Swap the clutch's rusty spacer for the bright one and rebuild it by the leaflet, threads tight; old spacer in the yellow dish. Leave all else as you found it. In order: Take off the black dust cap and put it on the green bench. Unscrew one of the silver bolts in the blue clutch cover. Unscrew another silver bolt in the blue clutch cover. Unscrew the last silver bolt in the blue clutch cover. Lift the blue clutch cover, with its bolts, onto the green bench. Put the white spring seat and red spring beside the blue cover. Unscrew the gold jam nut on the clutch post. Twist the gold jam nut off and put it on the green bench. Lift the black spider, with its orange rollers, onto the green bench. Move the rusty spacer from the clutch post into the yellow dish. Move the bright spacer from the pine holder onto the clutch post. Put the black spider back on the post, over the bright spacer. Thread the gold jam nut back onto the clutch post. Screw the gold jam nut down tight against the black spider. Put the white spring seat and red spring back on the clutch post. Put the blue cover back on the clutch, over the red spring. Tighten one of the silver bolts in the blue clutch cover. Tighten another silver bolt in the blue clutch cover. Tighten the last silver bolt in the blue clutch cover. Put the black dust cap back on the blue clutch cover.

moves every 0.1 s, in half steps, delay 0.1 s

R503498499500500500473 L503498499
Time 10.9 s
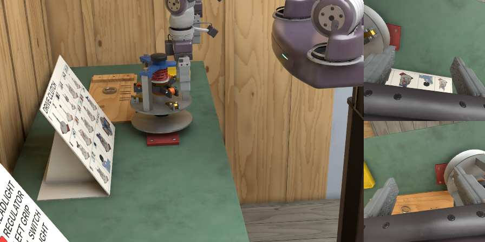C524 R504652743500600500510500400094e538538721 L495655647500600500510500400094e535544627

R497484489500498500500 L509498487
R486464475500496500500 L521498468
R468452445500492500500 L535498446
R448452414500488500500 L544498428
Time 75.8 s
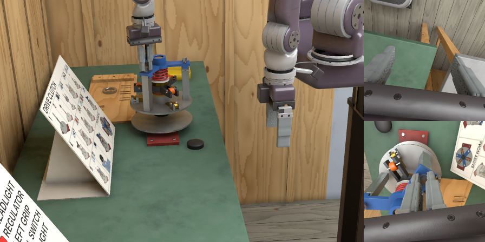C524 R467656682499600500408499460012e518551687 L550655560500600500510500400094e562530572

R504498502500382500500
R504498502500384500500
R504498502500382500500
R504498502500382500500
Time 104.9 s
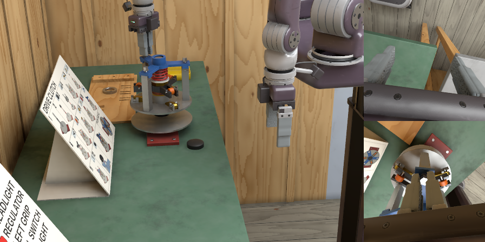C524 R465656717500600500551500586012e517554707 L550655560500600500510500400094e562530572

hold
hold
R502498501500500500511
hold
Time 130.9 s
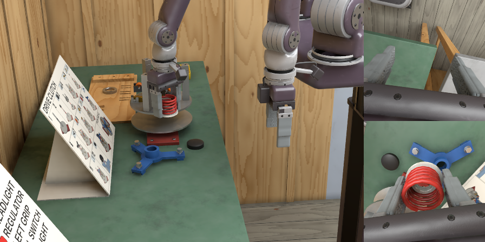C524 R483679644501600501428501430059e519565662 L550655560500600500510500400094e562530572

R512600421496488503500
R510602433496490503500
R507594456496492503500
R505580478497494501500
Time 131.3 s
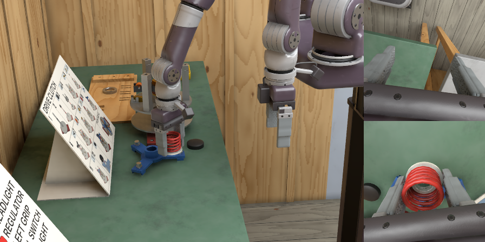C524 R486700627501600501434501425059e519587650 L550655560500600500510500400094e562530572

R502554492
R502534501
R501514503
R501504503499500502500
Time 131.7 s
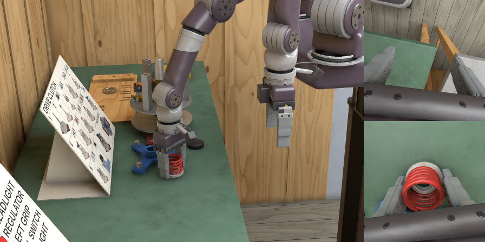C524 R486714624501600500436501423059e519600648 L550655560500600500510500400094e562530572

hold
hold
R501496503
R501496503500500500515
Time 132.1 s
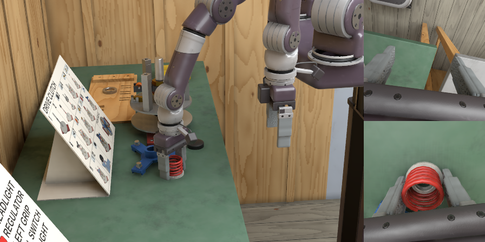C524 R486714624500600500436500423059e519600648 L550655560500600500510500400094e562530572

hold
hold
hold
R502494501
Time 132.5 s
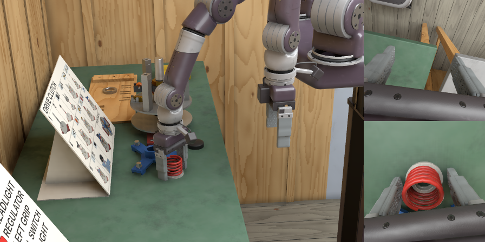C524 R486714624500600500436500423074e519600648 L550655560500600500510500400094e562530572

R502472501
R501446503
R500420504
R501402512
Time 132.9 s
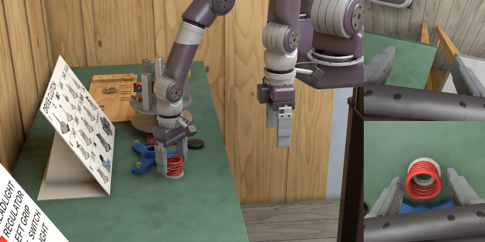C524 R486706624500600500436499423074e519595649 L550655560500600500510500400094e562530572

R497392532
R493390557501500498487
R491398579
R490406592501504498500
